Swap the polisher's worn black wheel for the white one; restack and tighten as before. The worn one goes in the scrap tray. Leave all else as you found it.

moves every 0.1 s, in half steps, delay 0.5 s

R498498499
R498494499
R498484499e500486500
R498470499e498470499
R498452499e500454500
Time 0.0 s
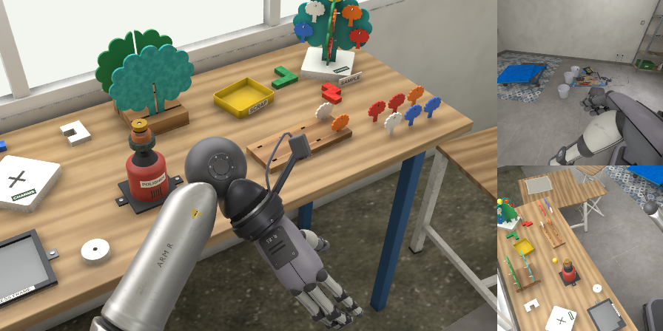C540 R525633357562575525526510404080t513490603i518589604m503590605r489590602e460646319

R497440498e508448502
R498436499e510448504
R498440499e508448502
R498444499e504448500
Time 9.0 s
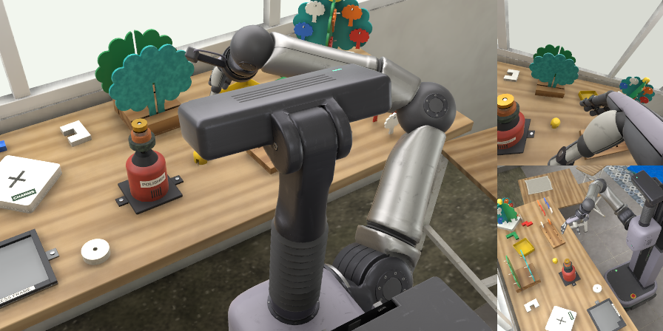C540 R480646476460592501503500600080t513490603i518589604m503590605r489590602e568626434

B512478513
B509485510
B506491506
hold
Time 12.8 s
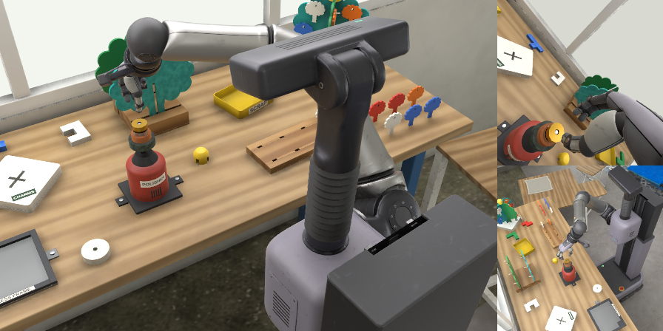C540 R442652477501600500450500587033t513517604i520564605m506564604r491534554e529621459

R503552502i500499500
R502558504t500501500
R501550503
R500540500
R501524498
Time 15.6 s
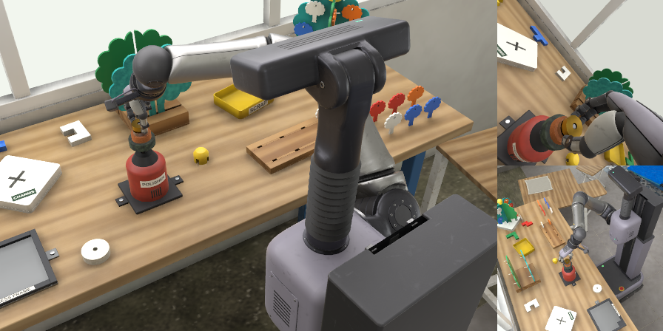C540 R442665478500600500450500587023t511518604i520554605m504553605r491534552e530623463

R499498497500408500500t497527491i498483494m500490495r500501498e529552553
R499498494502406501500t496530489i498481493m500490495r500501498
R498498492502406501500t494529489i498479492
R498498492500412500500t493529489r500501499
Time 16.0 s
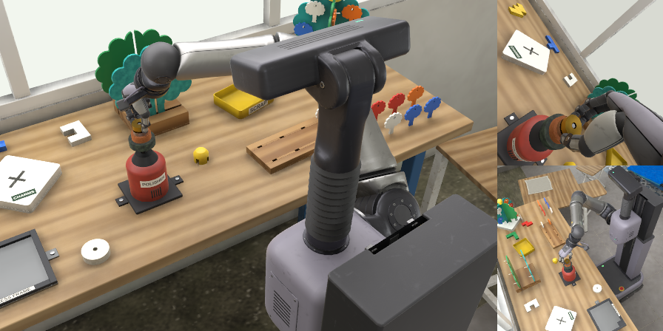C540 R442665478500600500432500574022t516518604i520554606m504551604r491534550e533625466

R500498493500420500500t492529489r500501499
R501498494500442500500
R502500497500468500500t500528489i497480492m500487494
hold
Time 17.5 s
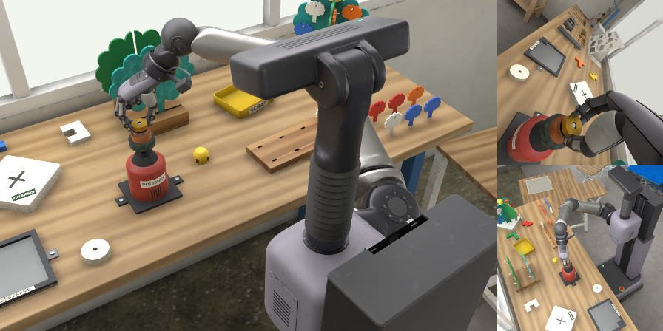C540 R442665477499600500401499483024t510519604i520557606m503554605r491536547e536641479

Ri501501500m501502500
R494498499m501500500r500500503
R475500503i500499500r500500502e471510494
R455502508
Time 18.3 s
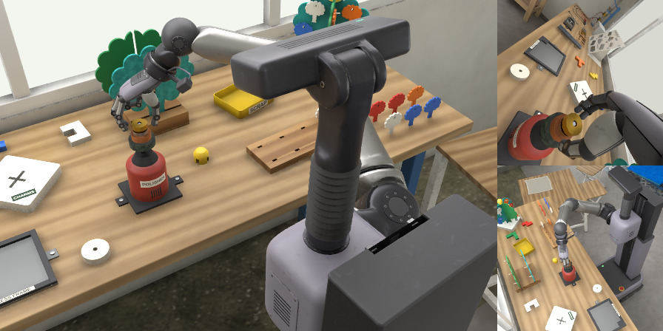C540 R442665478500600500401500484045t512511604i520569605m505568605r491534554e536641479

R480500471t504509501
R491498464t506509501
R504498463t508507501
R515500464t511503501
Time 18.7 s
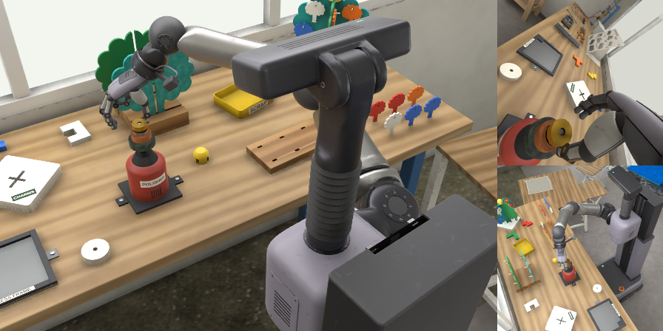C540 R435665480500600500401500484050t510505604i520568605m505568605r491534555e527643476

R526500476t512497501
R534502490t511492501
R534502506t507488500
R528502519t502486500
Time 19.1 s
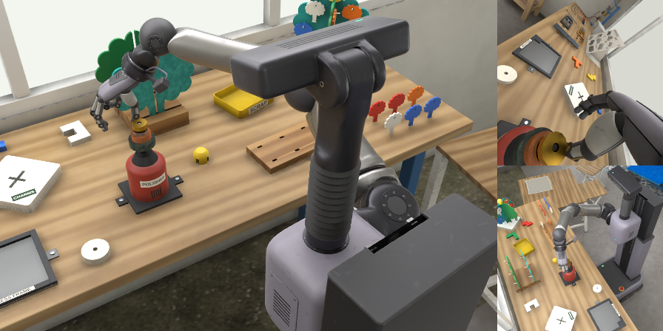C540 R432665477500600500401500483040t505515604i520568605m505568605r491534555e525642475

R517500529t497486500
R506500532t496488500
R493500531t493491500
R482500526t491496500
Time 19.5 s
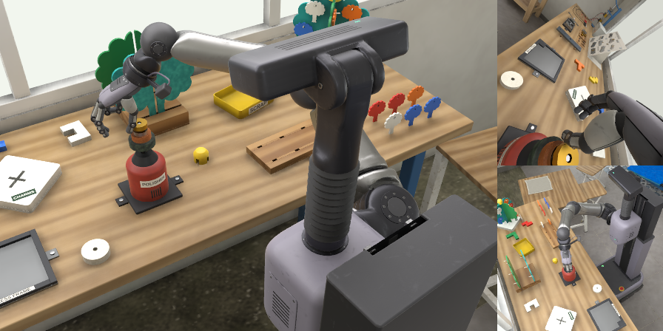C540 R434665473500600500401500483033t517522604i520568605m505568605r491534555e528641476

R473500514t489502501
R468500502t490506501
R468500487t488510500e471506489
R474500477t492513500
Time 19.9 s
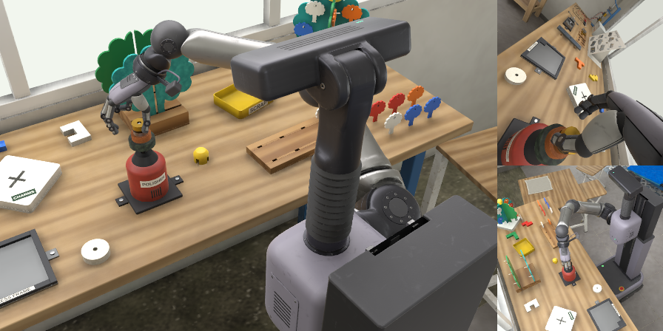C540 R438665476500600500401500484047t525508604i520568605m505568605r491534555e532641477

R485500467t497515500
R498498466t503514500
R511498467t507511500
R522498471t511506501
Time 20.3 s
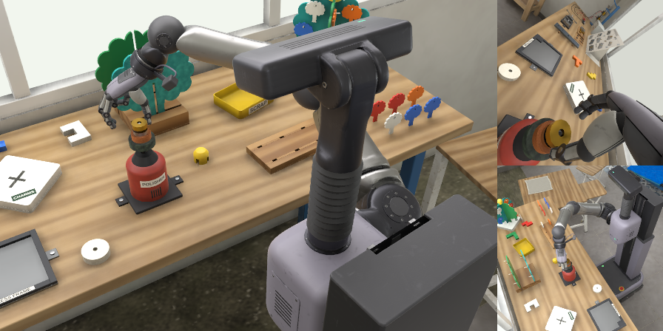C540 R435665480500600500401500484056t515499604i520568605m505568605r491534555e528642476

R530500481t512500501
R534500495t512493502
R532502513t512486503
R525504525t508481503
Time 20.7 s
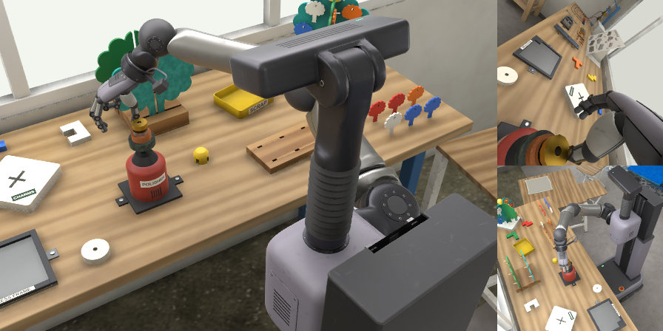C540 R432665476500600500401500483040t501515603i520568605m505568605r491534555e526641475

R514506534t502477503
R503506537t496476502
R490504536t491479501
R479504527t488487500
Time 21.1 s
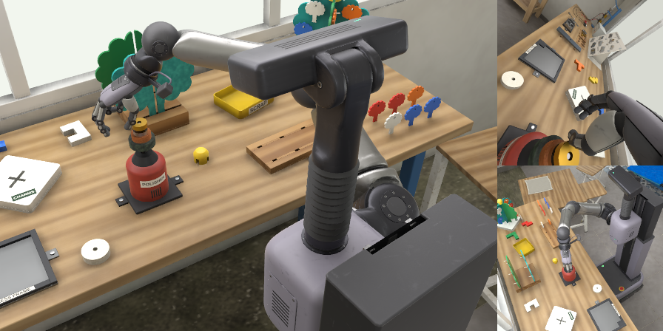C540 R435664473500600500401500483026t511529601i520568605m505568605r491534555e529641476

R470502510t486497500
R469500493t489504501
R473498479t490509501
R480500471t494512501
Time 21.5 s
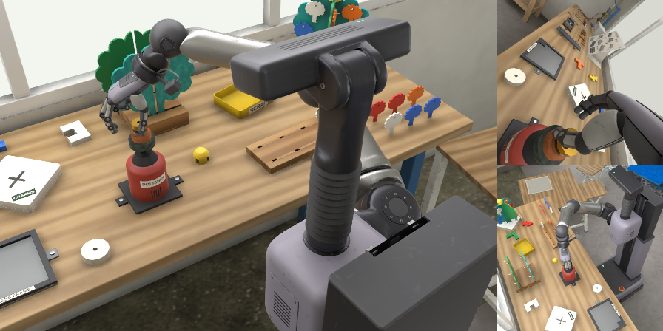C540 R437664476500600500401500484044t528511604i520568605m505568605r491534555e531641477

R493500465t499515501e500500500
R505500465t505516501
R515498467t511515501
R524498472t516513501
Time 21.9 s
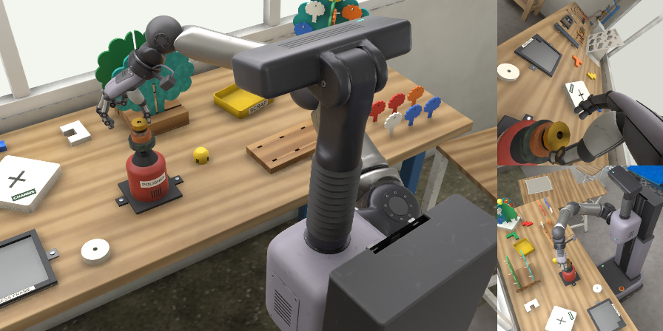C540 R434665479500600500401500484059t514496604i520568605m505568605r491534555e527642476

R528498482t521508502
R535498493t524502503
R545496507t525494503
R550496514t526486504
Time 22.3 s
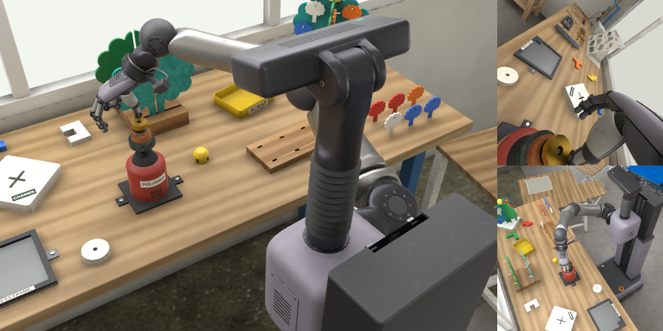C540 R432665476500600500401500483050t497505602i520568605m505568605r491534555e526642475

R543500510t525477505
R531502503t521467507
Rt520457507
Rt519450506
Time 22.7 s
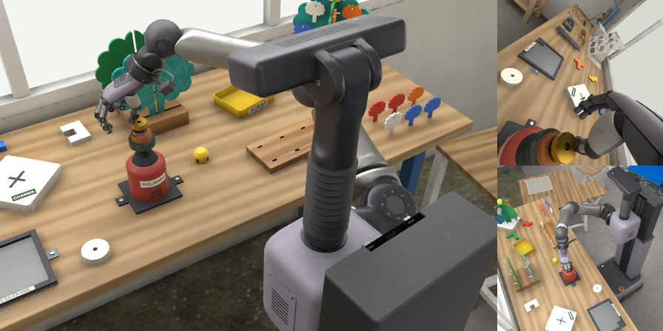C540 R435664476500600500402500483026t498529600i520568605m505568605r491534555e530641477

Rt520444504
Rt518438501
Rt519440499
Rt514475494
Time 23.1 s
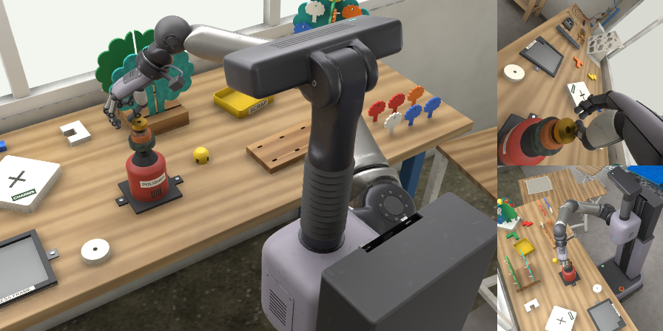C540 R439664478499600500401499483012t511543595i520568605m505568605r491534555e534641478

Rt492515503
Rt487525505
R496500500t488524504
R486502496t493514500
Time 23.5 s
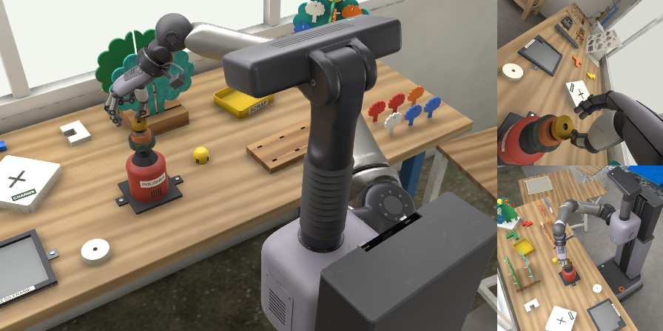C540 R442664478500600500401500483058t522497604i520568605m505568605r491534555e536641479

R474504496t496507500
R468504502t498503500
R471502508
R470500510
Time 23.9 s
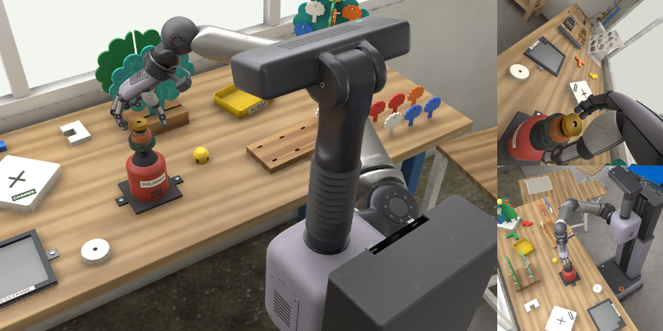C540 R442664478500600500401500484058t520497604i520568605m505568605r491534555e536641479

R469500505t499507500
R466500494t499509500
R471500482t501511500e474506489
R480498471t503511500e484504492
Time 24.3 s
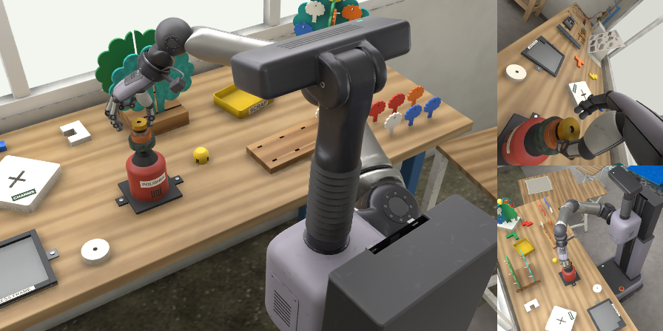C540 R439665478500600500401500484048t514507605i520568605m505568605r491534555e532641478

R490498466t505510500
R504498463t508507500
R515498464t510502500
R526500476t511496501
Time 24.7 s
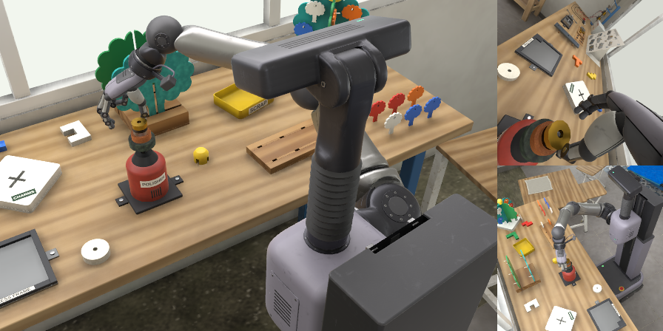C540 R434665480500600500401500484049t509506604i520568605m505568605r491534555e526642475

R533500492t509491501
R533500508t506488501
R528500519t501485501
R517502529t497485501
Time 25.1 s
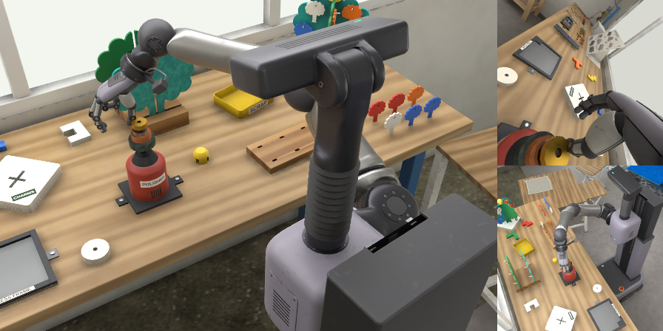C540 R432665476500600500401500483035t506520603i520568605m505568605r491534555e525642475

R508502533t495486501
R494500534t493489501
R482500529t491495500
R472500516t490501500
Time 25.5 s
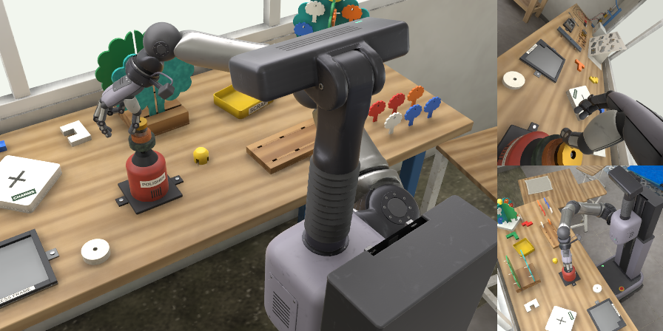C540 R436664473500600500401500483033t520522603i520568605m505568605r491534555e530641476

R469500500t490506500
R471500487t489510500
R475500475t493512500
R487498468t498513500
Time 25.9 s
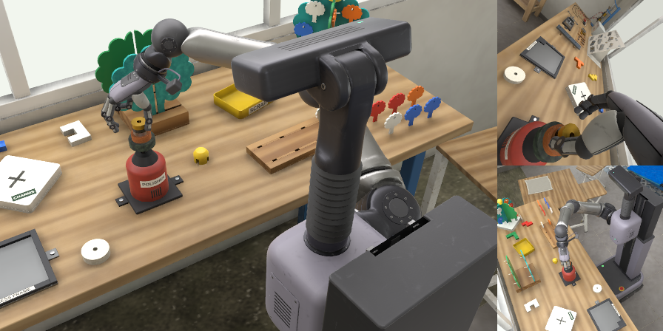C540 R438664477500600500401500484052t523503604i520568605m505568605r491534555e531641477

R498496466t504512500
R509496466t508510501e515498507
R521498470t512506501
R530498478t514501502
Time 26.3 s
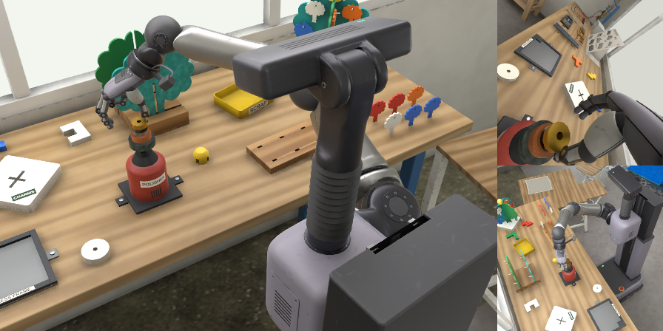C540 R434665479500600500401500484054t509501604i520568605m505568605r491534555e526642475

R535500493t514493503
R533502511t514485503
R527504526t511480503
R515506537t505476502
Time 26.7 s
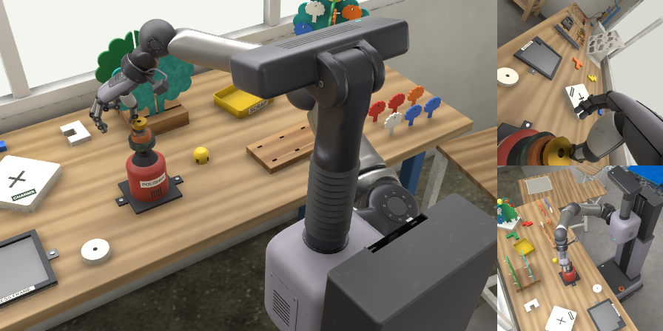C540 R432665476500600500401500483039t499516602i520568605m505568605r491534555e526641475

R502504539t499477502
R487504532t495483500
R474502519t493493500
R468500502t494499500
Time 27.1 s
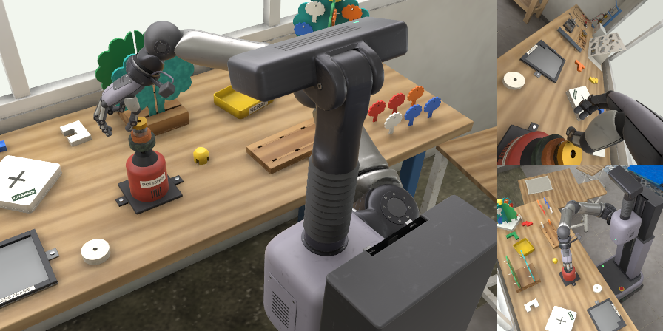C540 R436664473500600500401500483028t520527602i520568605m505568605r491534555e531641477

R471498489t492505501
R476498478t492509500
R482498468t496512500
R494498464t501513500
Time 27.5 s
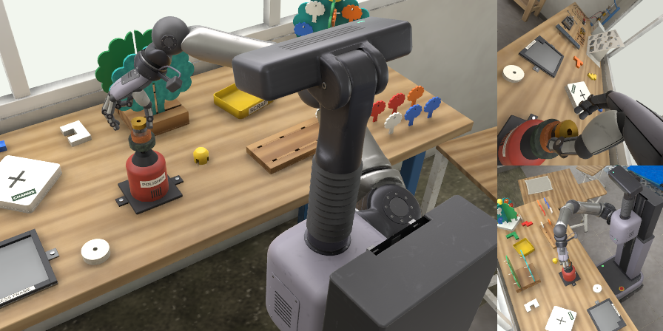C540 R438664478500600500401500484054t524502604i520568605m505568605r491534555e530642477

R507498462t507512501
R518498467t512509501
R527498475t515504502e528500515
R533500488t516496502
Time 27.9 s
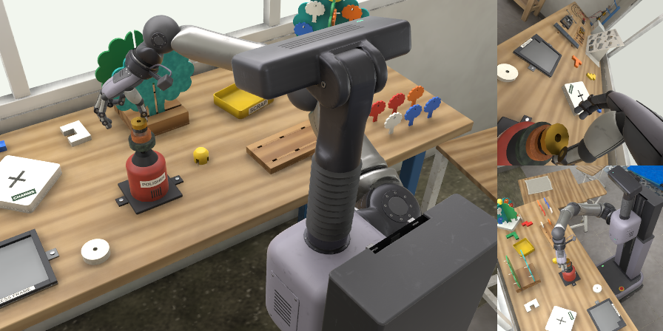C540 R433664479500600500401500483057t509498604i520568605m505568605r491534555e526642475

R538502507t514488503
R543502529t508486502
R544500536t502485501
R532498529t498488500
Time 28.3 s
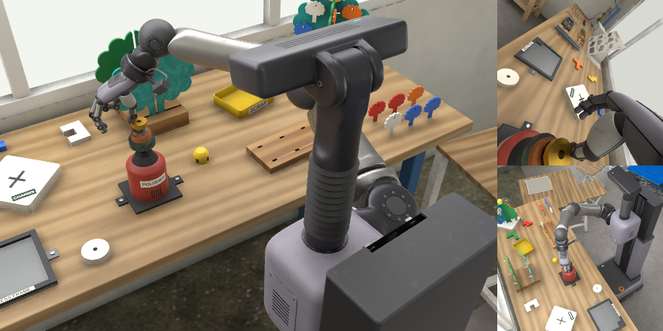C540 R432664475500600500402500483035t500520602i520568605m505568605r491534555e526640475

Rt494495500
Rt492501500
Rt493504500
Rt495504500
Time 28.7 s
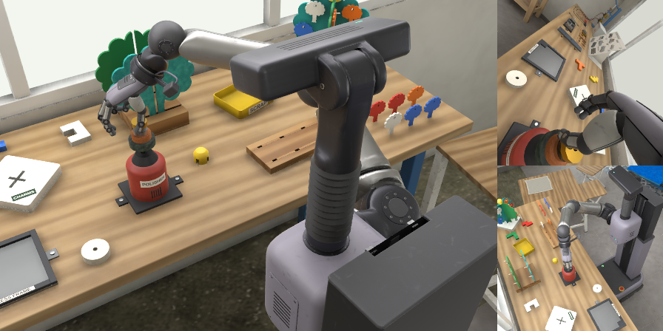C540 R438664474500600500401500483038t523517604i520568605m505568605r491534555e532641477

Rt498506500i500494500m500494500
Rt499512500i500488500m500488500
Rt500512500i500488500m500488500
Rt500511500i500493500m500495500
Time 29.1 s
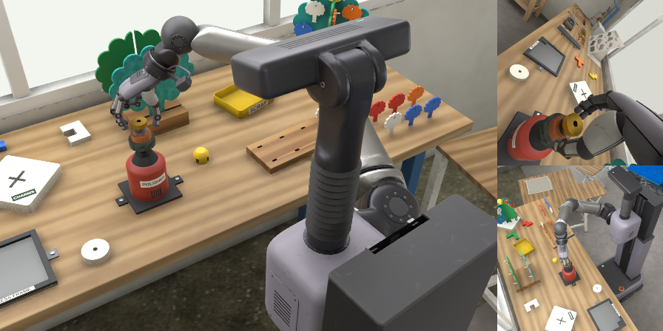C540 R442664478500600500401500484048t517507604i520568605m505568605r491534555e536641479

Rt500501500i501500500m500495500
Rt500503499i500498499m500498499
Rt501508497i499494498m500496498r500500498
Rt501510497
